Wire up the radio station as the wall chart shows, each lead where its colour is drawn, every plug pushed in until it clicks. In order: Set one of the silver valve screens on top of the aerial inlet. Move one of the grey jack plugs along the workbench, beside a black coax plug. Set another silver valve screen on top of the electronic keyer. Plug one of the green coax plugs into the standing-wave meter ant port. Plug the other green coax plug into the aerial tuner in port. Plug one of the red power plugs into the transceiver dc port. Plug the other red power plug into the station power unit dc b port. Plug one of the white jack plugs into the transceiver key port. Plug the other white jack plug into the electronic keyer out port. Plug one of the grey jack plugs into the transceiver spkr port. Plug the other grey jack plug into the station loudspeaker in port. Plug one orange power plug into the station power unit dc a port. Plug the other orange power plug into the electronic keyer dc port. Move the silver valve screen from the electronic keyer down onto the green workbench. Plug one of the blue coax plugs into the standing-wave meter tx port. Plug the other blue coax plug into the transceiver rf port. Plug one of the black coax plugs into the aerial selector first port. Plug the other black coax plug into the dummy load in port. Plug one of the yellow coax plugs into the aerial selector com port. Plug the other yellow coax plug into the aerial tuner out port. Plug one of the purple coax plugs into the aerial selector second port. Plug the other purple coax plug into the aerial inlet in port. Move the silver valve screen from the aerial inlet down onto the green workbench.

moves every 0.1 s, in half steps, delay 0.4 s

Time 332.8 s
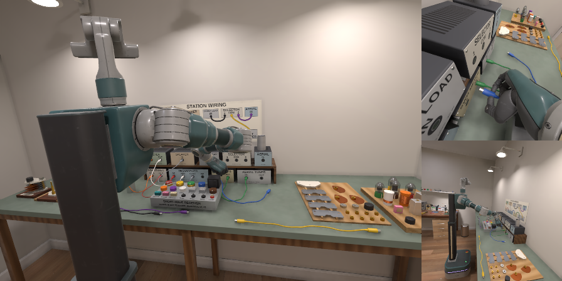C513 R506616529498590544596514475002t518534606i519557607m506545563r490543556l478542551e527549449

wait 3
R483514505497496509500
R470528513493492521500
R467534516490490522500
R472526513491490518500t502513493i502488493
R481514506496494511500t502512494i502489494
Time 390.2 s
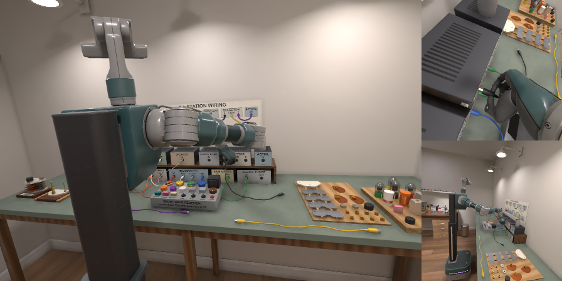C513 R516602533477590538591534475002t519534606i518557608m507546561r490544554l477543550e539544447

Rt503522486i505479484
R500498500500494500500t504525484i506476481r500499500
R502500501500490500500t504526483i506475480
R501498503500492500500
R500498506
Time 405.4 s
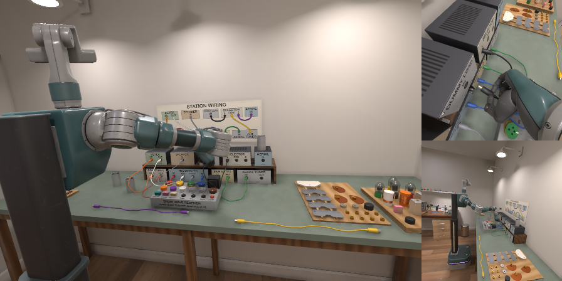C513 R486602531480586547591534477001t519535605i518557608m507545562r490544556l478542550e504547438

R504500512496472501500
R502500511496472499500
R500498506498480499500
R499498502
R498498499500498500500
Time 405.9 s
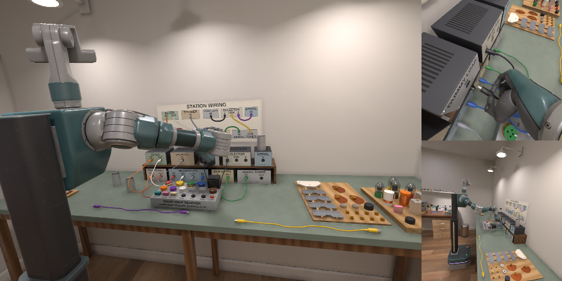C513 R487602532476587543593534485002t519534606i519557608m507545562r490544555l478542551e504546438

hold
hold
hold
hold
hold
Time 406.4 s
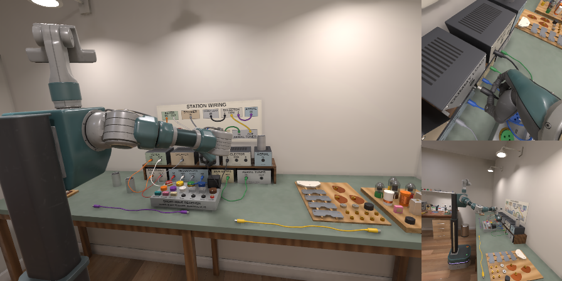C513 R487602533471587539594533495002t519534606i519557608m507545562r490544555l478542551e505546437

R499496508502502501500
R501496515502506501500
R502496518
R502498513
R501496509
R498496506
R497496508
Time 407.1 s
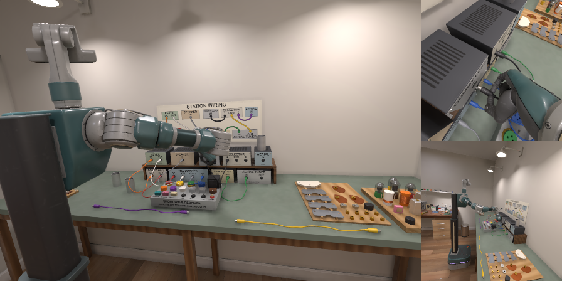C513 R487602536472587540594534493002t519534606i519557608m507545562r490544555l478542551e504546439

R497498509
Rt502514493i502487493m500500501r500500501
Rt502516492i502485491
Rt503519490i503482489
Rt504521487i505480487
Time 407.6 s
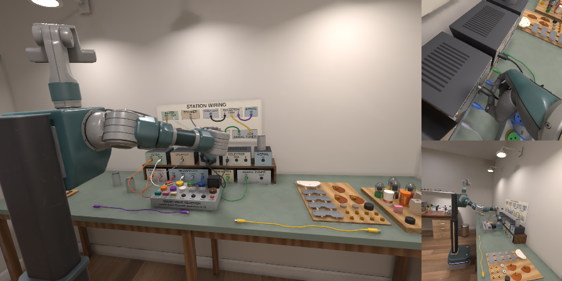C513 R488602538472587540594534493001t517535605i519556607m507545562r490544555l478542551e502546441

Rt504523485i504478484
Rt505526483i505476482
R497496503
Rt505525482
Rt505526481i506475481
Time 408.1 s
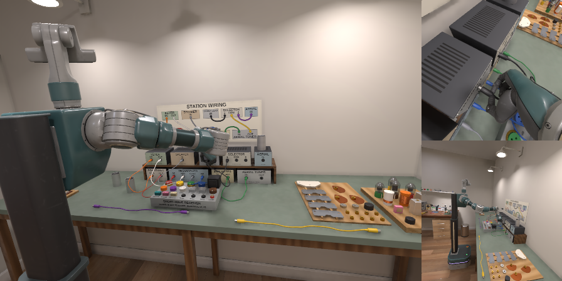C513 R488602538472587541594534492000t516535606i519556607m507545563r490544556l478542551e502546441

R497496503501506498500i506475480
R496496505501514498500t505527480
R497496508500514500500t506527480
R497496509i506474479
R498496512
